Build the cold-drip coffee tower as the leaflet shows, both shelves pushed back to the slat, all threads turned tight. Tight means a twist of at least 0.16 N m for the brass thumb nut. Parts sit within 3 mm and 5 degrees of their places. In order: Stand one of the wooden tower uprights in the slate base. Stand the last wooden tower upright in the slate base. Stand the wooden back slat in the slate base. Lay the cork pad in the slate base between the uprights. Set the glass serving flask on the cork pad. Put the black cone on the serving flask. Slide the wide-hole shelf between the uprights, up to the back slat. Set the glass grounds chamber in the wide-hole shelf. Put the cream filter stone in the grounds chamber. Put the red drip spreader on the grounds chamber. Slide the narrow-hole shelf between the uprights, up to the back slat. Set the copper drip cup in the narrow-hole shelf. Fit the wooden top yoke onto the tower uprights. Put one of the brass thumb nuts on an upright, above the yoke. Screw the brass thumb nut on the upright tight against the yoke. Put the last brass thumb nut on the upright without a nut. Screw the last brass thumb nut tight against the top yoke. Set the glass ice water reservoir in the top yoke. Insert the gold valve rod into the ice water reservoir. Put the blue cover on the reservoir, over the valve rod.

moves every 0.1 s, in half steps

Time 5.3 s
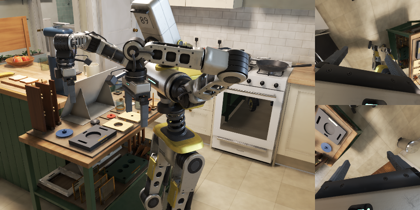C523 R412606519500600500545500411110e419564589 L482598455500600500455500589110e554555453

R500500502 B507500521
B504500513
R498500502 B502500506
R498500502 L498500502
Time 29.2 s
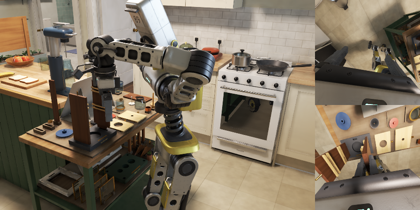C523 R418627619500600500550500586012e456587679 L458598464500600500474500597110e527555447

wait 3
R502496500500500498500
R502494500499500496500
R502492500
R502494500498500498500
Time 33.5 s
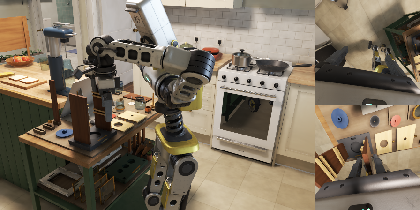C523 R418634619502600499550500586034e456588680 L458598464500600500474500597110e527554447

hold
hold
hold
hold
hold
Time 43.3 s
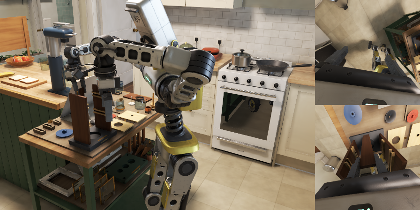C523 R400635605515598491550500586042e438581665 L458598464500600500474500597110e527554447

hold
hold
hold
hold
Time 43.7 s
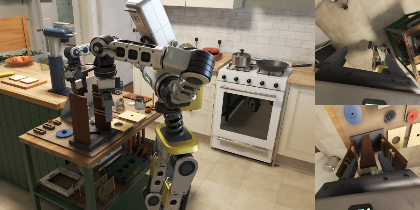C523 R400635605515598491550500586061e438581665 L458598464500600500474500597110e527554447

hold
hold
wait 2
R500490500
R500478500
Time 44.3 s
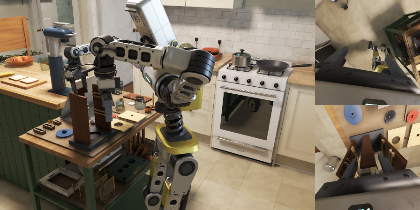C523 R400635605515598491551500586061e438581665 L458598464500600500474500597110e527554447

R500458500
R498442498500500502500
R486430488503504510500
R470424476511508517500
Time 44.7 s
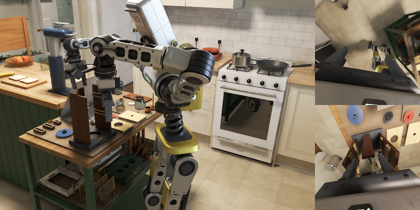C523 R400625605514599491551500586061e438577664 L458598464500600500474500597110e527554447

R445424458521514529500
R426426440528520540500e470428411
R415424430535524547500
R410422429540526549500
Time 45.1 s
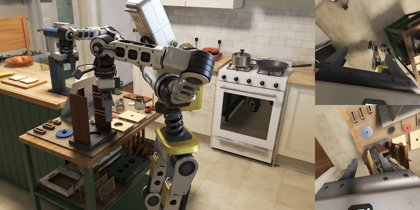C523 R385607593486598511563500578061e432564646 L458598464500600500474500597110e527555447

R413428434539526545500
R422436441538522539500
R443452458528516528500
R466468473519510519500
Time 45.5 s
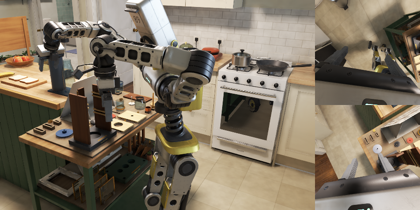C523 R369593580465585539574500567061e429556618 L458598464500600500474500597110e527555447

R484486490
hold
R498502502
hold
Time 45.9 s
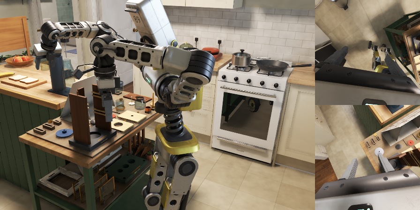C523 R367591579462582543576500565061e429555614 L458598464500600500474500597110e527555447

hold
hold
B500500503
B500500510
B500500522
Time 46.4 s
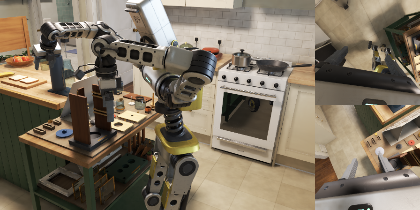C523 R367592577462582542574500567061e429555613 L460598463500600500472500596110e528555448

R500498498 B500500534
R499498496 L502500498 B500500545
B500500554
B500500562
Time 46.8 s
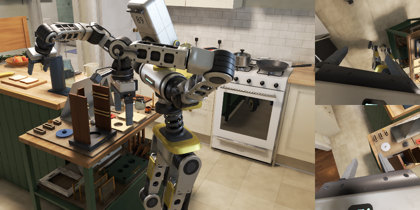C523 R366591555456582536564500577061e423555601 L474598456500600500459500591110e543555450

R502500498 L502500500 B500500569
B500500574
B500500578
B500500580
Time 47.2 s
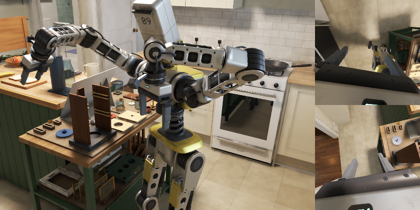C523 R372591522449582526546500589061e418555580 L500598450500600500440500580110e567555458

B500500580
R500500500 B500500578
B500500574
B500500569
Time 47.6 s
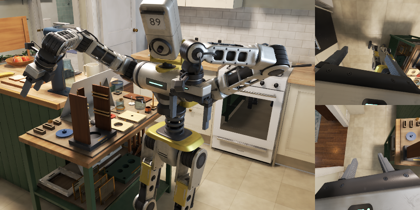C523 R384591494445582515527500596061e417555557 L523598448500600500425500566110e590555473

B500500563
B500500555
R498500502 B500500545
B500500534
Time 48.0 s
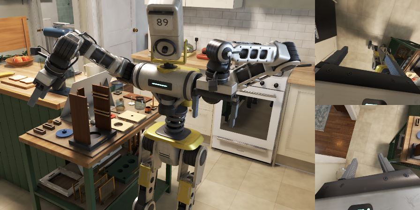C523 R397591473443582506510500599061e419555540 L542598451500600500415500553110e604555486

L498500500 B500500523
B500500511
R496500503 L498500498
L498500500
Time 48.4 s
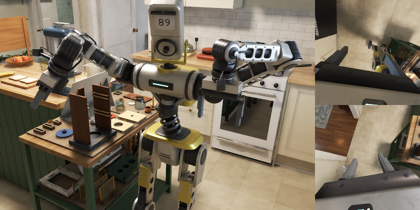C523 R401591468443582503506500600061e420555537 L546598452500600500413500549110e607555490

L498500500
hold
R502500500
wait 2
B499500500
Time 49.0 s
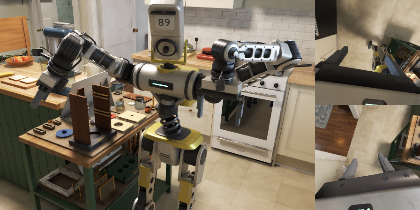C523 R401591468443582503506500600061e420555537 L546598452500600500413500549110e607555490

B494500500
B486500500
B477500499
B468500499
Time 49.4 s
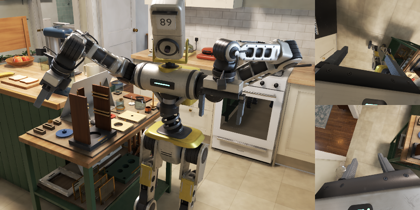C523 R402592471443582504506500600061e422555542 L548599455500600500413500549110e609555494

B460500499
B453500499
B447500499
B441500499
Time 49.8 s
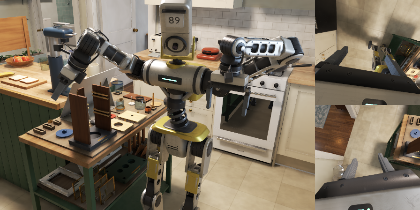C523 R411592487443582504507500600061e432555559 L556598471500600500413500550110e619555511

B437500499
B433500499
B430500499
B428500499
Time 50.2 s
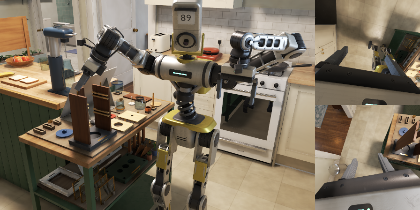C523 R426592515443582504507500600061e446555583 L572598498500600500413500550110e633555535

B428500498
B429500498
B431500499
B434500499
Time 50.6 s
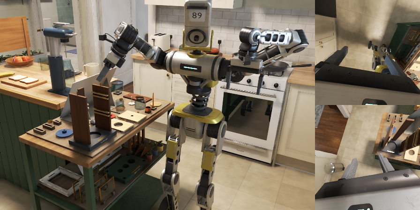C523 R440591539443582504507500600061e461555610 L585598521500600500414500550110e648555561

B439500499
B444500499
B449500499
B456500499
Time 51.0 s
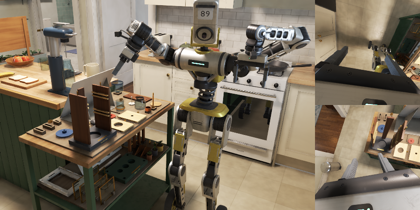C523 R454591563443582504508500600061e473555632 L599598545500600500414500551110e660555582

B463500499
B472500499
B480500500
B489500500
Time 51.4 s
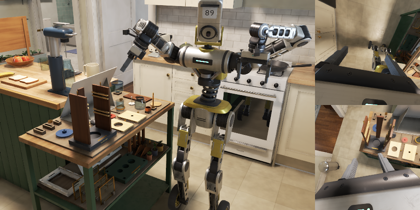C523 R460591575443582504508500600061e480555643 L605598556500600500414500551110e666555593

hold
hold
hold
hold
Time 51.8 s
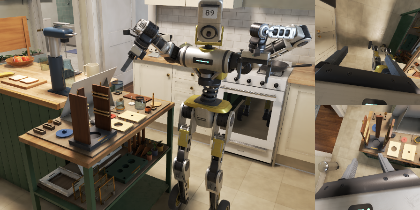C523 R460592575443582504508500600061e480555644 L605598557500600500414500551110e667555593

hold
hold
hold
hold
B500500497
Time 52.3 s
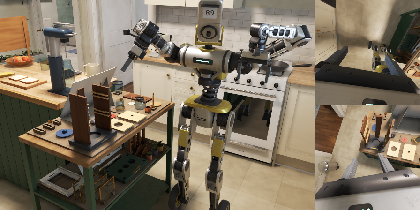C523 R460591575443582504508500600061e480555644 L605598557500600500414500551110e667555593

B500500491
B500500484
B500500477
R498500502 L498500500 B500500470
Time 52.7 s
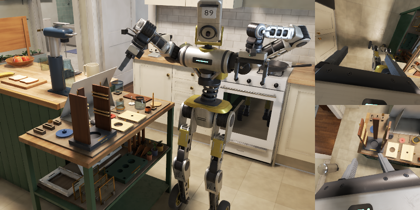C523 R456591580443582507512500599061e479555648 L601598556500600500416500554110e663555590

B500500463
B500500456
B500500450
B500500445
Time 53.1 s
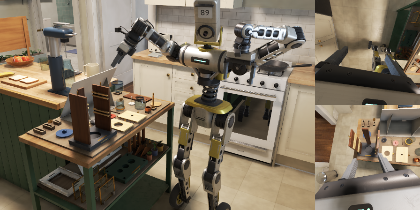C523 R448591594444582513523500597061e477555661 L588598554500600500422500563110e653554579

B500500440
R498500502 L498500500 B500500434
B500500430
B500500426
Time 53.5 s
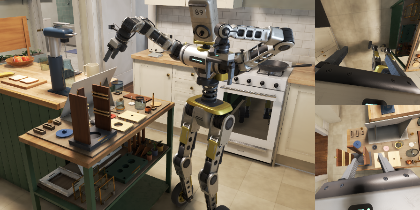C523 R434591623448582524543500590061e477555680 L564598554500600500437500578110e634554567

B500500423
B500500420
B500500417
B500500415
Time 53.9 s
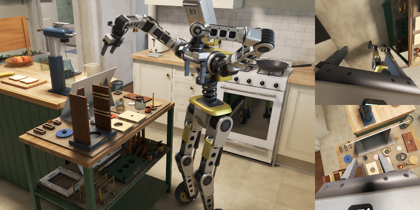C523 R428591658455582535563500578061e483555703 L537598561500600500457500590110e608554556

B500500414
B500500414
B500500414
B500500415
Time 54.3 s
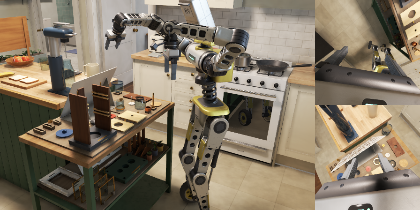C523 R429591691464582544578500562061e495555726 L514598572500600500479500598110e579554552

B500500416
B500500418
B500500420
B500500423
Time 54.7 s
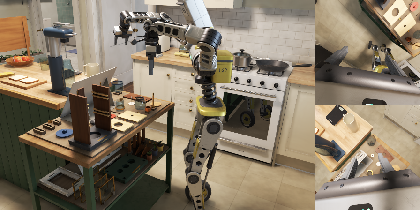C523 R441591731478582553592500538061e511555745 L490598593500600500506500600110e550554555

B500500426
B500500431
B500500435
B500500440
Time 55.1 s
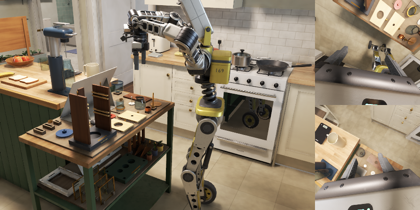C523 R455591755488582556598500521061e528555757 L478598611500600500524500597110e527554564

B500500445
R500500498 B500500452
B500500458
L500500498 B500500464
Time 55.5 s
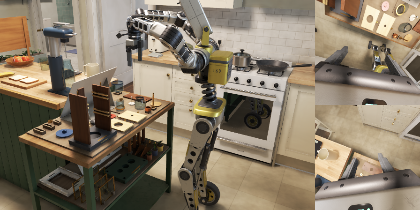C523 R470591773497582557600500505061e542555763 L470598627500600500539500592110e512554572

B500500470
B500500478
R498500498 L500500498 B500500485
L502500498 B500500492
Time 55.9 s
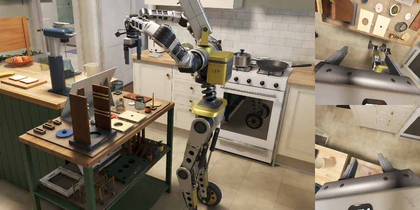C523 R479591782502582557600500496061e548555765 L467598636500600500547500588110e506554577

hold
hold
hold
hold
L490502512500502500500
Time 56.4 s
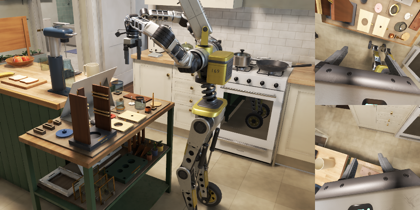C523 R479591782502582557600500496061e548555765 L467598637500600500547500588110e505555577

L473506524500504500500
L449510548500508500500
L429514567500512502500
L419520579500518502500e438490584
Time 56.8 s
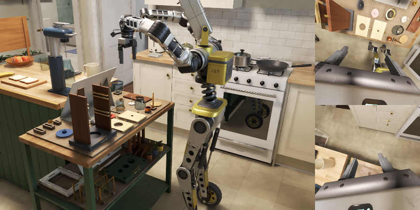C523 R479591782502582557600500496061e548555765 L457600646500600500552500585110e499550587

L422528574502524502500e434510575
L453546548504536501500e451522538
L490562516505548503500e475530494
L534578481505562505500
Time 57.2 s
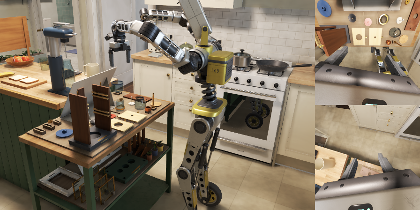C523 R479592783502582557600500496061e548555765 L447610656499600501572500569110e489553596

L560590457505570503500
L573596447505576503500
L577598444506576501497
L578600444506576499500
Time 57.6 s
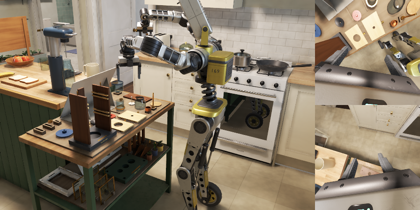C523 R479591782502582557600500496061e548555765 L461630646498600506598500522107e492569577

L578600444504576499500
L577596446504576499500
L575594448504574499500e558672443
L574594454504572497500e574672465
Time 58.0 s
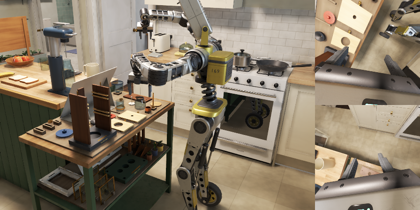C523 R479592782502582557600500496061e548555765 L477650635502600509594501467107e501601562

L573590459501568496500e582636480
L560574497502556498500e537552492
L546558534500540498497e466452503
L523532547500522498500e416370523
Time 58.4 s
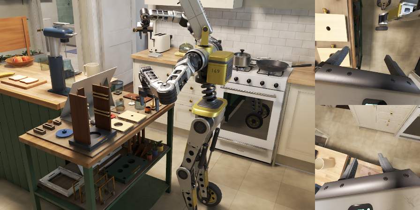C523 R479591782502582557600500496061e548555765 L489665632507599509575501434107e508613560

L508514539e410336544
L503504534500498500500e422346562
L503504536e436394572
L502502538
